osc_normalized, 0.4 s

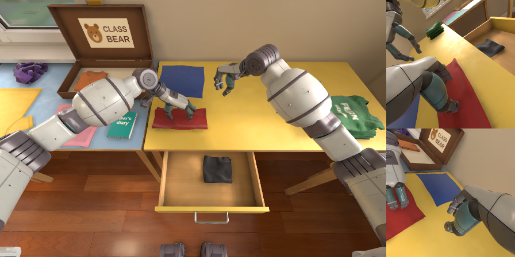R 761 -138 856, -2 7 -100, 87 50 2, 26, tips 21 35 153, 30 81 155, 6 82 154. L 665 66 764, 0 -2 -100, -1 100 -2, 70, tips 21 -13 153, 30 -103 155, 6 -103 155. Base. Head 0 58. Camera 193 0 1410, 53 0 -85, 0 -100 0

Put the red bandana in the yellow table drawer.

[0.000, 0.000, 0.000, 0.000, 0.000, 0.000, 0.55, 0.000, 0.000, 0.000, 0.000, 0.000, 0.000, 0.000, 0.000, 0.000, 0.001, -0.003, -0.025, 0.000, 0.000, 0.000, -0.16, -0.001, -0.012, 0.000, 0.000, 0.007, 0.000, 0.000, 0.000, 0.000, 0.000, 0.000, 0.000, 0.000, 0.000]
